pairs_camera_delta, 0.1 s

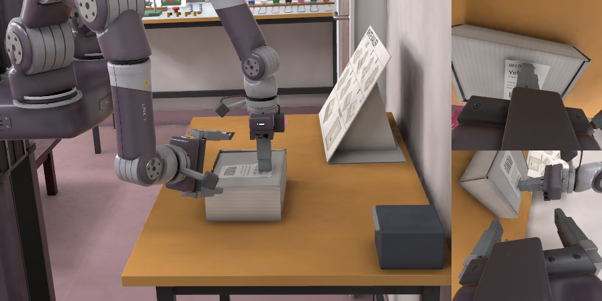R -17 25 1447, 58 0 81, 11 -99 -8, 94. L 84 31 1619, 6 94 33, -13 33 -93, 0. Base. Camera 652, -5 -94 -33

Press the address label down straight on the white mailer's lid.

R: position x=+3 y=+0 z=-11 rotation rx=-0.4 ry=-0.2 rz=+0.7 | L: position x=+0 y=+6 z=+2 rotation rx=+0.0 ry=-0.1 rz=+0.6 | base forward=+0 left=+0 turn_left=+0.0
